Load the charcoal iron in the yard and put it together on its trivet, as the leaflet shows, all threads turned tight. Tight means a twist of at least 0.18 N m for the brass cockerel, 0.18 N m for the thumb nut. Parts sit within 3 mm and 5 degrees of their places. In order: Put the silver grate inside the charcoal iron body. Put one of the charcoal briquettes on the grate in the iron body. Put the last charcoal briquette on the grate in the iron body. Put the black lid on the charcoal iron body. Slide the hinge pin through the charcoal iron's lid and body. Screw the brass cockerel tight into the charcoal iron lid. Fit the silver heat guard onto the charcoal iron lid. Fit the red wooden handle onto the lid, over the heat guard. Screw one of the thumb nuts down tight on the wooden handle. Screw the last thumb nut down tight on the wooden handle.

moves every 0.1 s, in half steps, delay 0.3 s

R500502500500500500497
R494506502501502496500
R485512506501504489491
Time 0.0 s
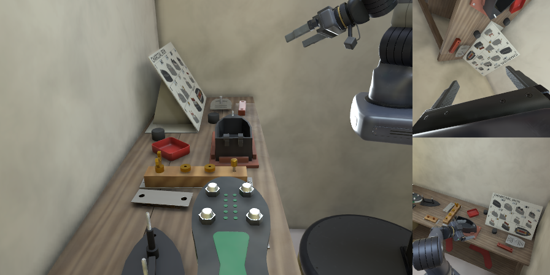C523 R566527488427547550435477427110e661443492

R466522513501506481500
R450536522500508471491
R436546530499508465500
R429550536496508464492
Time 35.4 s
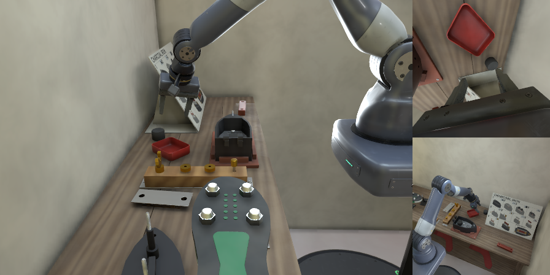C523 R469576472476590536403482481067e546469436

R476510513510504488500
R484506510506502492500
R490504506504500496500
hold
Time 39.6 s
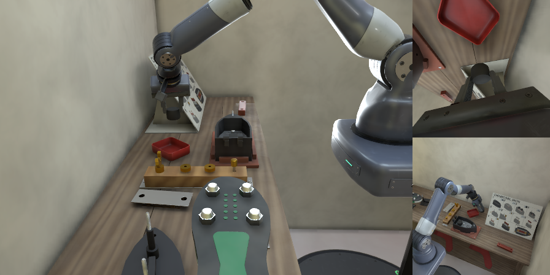C523 R473573477495587550400500491040e540475435

R599480467498512498500
R597486469500512500500
R591492471500510500500
R579500474500508498500
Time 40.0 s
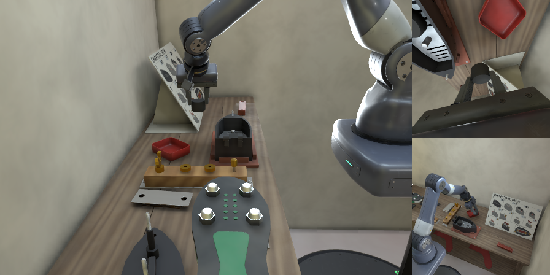C523 R491567471498587550400499497040e555460431

R567510480500506498500
R542522487500504500500
R520530493
R508528498
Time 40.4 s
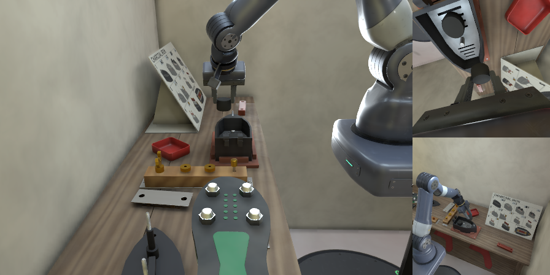C523 R511564464502587550400499505040e566452427

R502520500
hold
R500504500
hold
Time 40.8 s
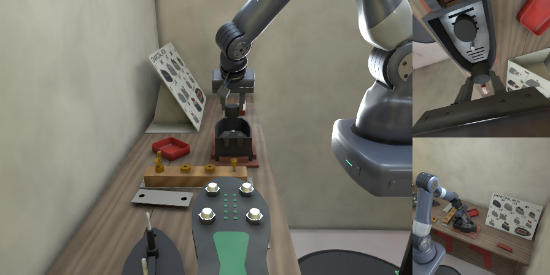C523 R517570463502587550400499506040e566452427

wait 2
R502508500500500498500
R502516500
R502526500
R502534500
R500538500
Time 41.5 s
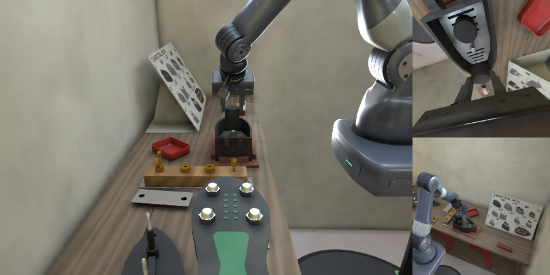C523 R517571463503587550400500506040e565453427

R500538500
R500538500
R502534500
R502524500
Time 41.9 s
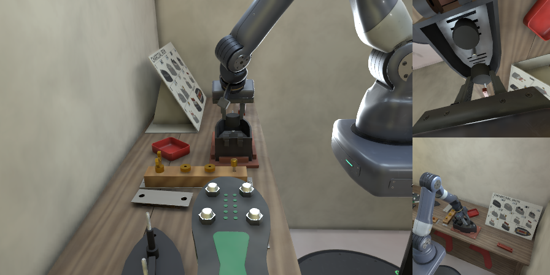C523 R517578463503587550400500506040e560456427

R502516500
hold
R500504500
hold
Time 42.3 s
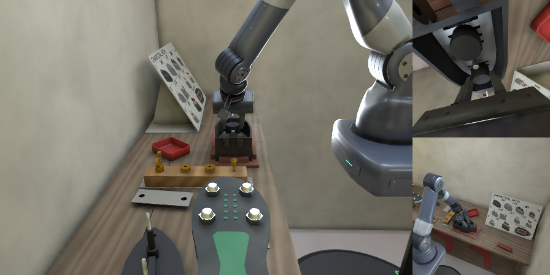C523 R517584463503587550400500507040e555460428

hold
R500502500500500500510
R500502500500500500509
hold
hold
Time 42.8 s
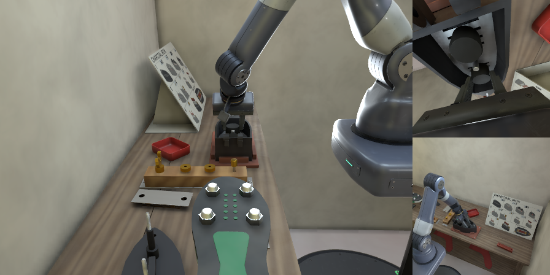C523 R517585463503586550400500506040e554460428

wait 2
R502490500
R500472500
R496450492496500504500
R493436482490498510500
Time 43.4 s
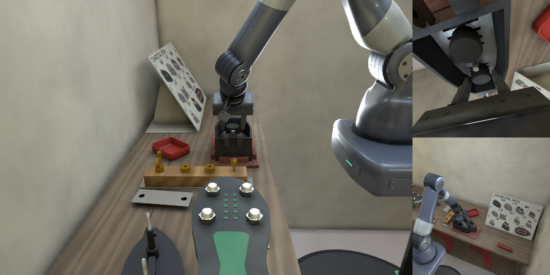C523 R517585463503586550400500506049e554460428

R487448468483494518500
R481468453477492523500
R477482447475492525500
R476486445475492525500
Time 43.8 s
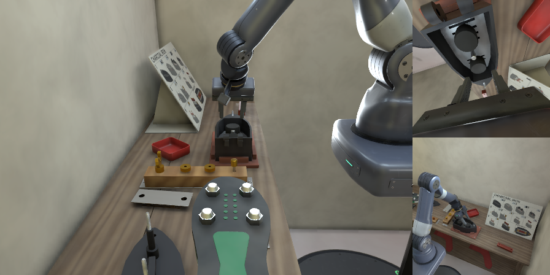C523 R516575460500588547400497506049e563454427

R474486437473490525500
R470486425473490525500
R467488411477490519500
R465492399480492513500
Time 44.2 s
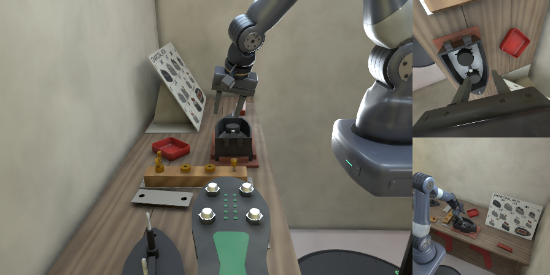C523 R510569448478593528403477501049e574449425

R463496393484492506500
R465500395488492500497
R467502395492494496497
R469504397494496492500
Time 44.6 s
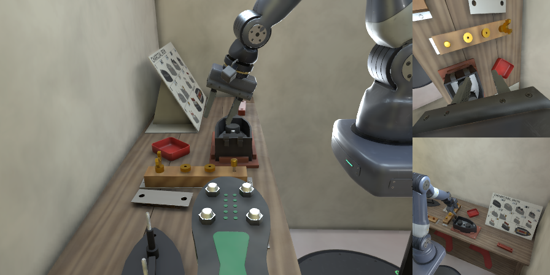C523 R504566431465593513406465500049e578447422

R469506397496494488500
R469508399498494486500
R469508399498496486500
R469508399498496486500
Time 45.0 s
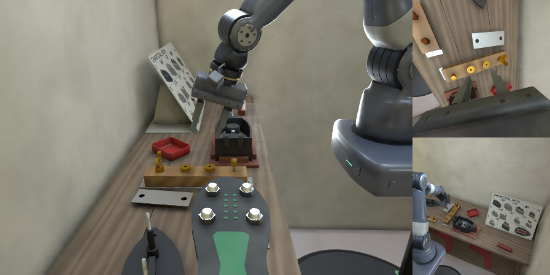C523 R495566405468595505405468497046e572450415

R469508399498494486500
R471508399498494486497
R471506399498496486500
R469506399498496486500
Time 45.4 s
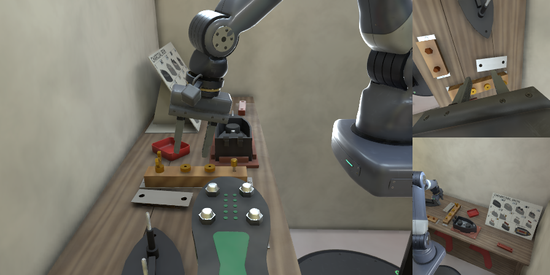C523 R488567382479598503402479494046e563456405

R469506403498496488500
R473506409498496488500
R476504421498496490500
R480506431496496492500
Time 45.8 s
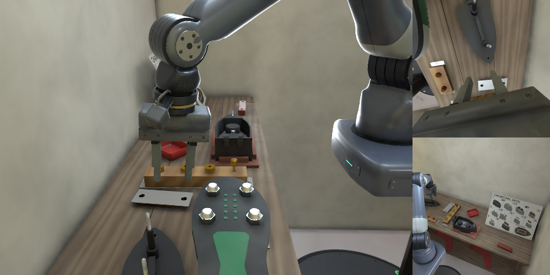C523 R482568363488599502401489491043e554466393

R483504448498498494500
R487502460498498494500
R493502472
R496502486
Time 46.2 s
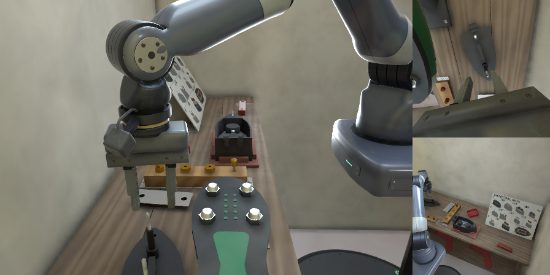C523 R477569345497600501401497488043e546479384

R498502494500500500500
hold
hold
hold
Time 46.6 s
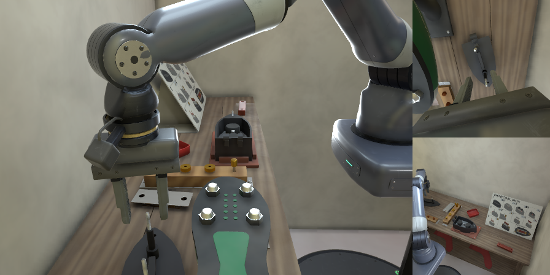C523 R475569338500600500401500487043e544485380

hold
R500500502
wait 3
R500514502
R500528502498500500497
R498546500
R498558498500500500496
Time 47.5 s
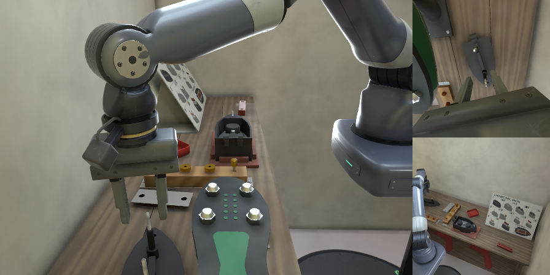C523 R475569338500600500401500487043e543485380

R500560498
R500554500498500500496
R502550502
R502548502500500500495
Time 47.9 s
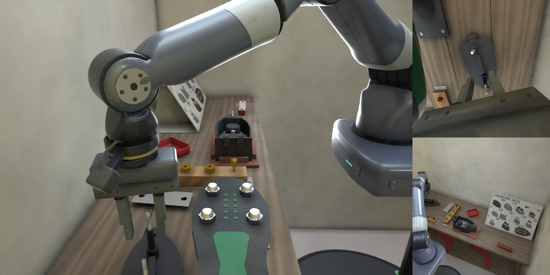C523 R474578338500600500401500487036e541490379

R502546502
R500540500
R500530502
R500518500
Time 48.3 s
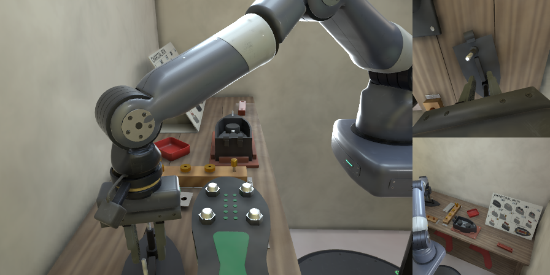C523 R474588338500600499401500487028e539495377

hold
R502504500
R502502502
hold
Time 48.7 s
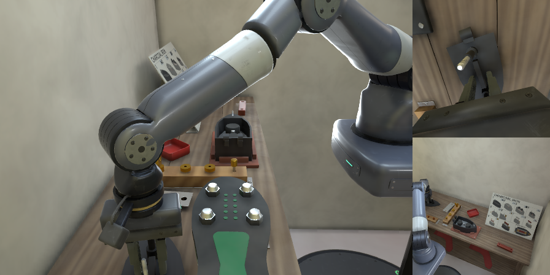C523 R474596338500600500401500487027e538499377

R500500502500500500473
hold
hold
hold
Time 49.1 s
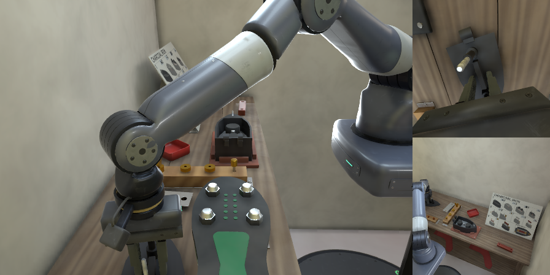C523 R474597337500600500401500487027e538499376

hold
hold
hold
hold
